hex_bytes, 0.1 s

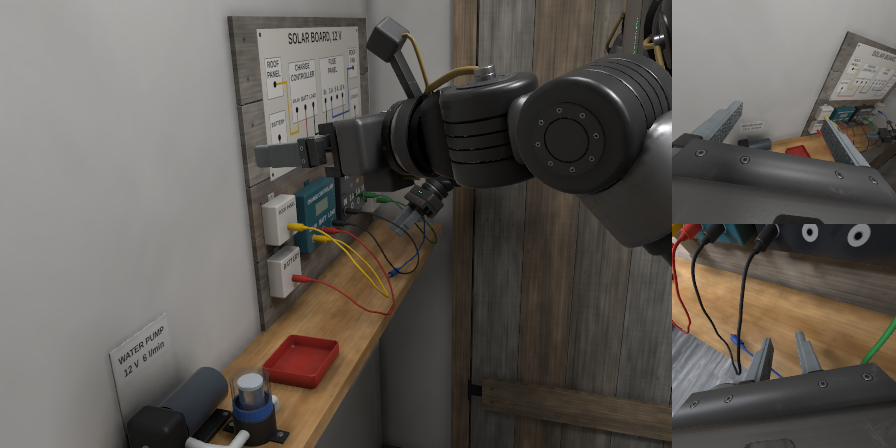R 129 475 1386, -73 65 -22, -27 1 96, 32. L -29 106 580, -69 15 71, 72 1 70, 110. Base. Camera 553, -2 31 95, 100 6 0

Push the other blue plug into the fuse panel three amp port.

7E076589A8667FC79AB65800800800800800800000800800800
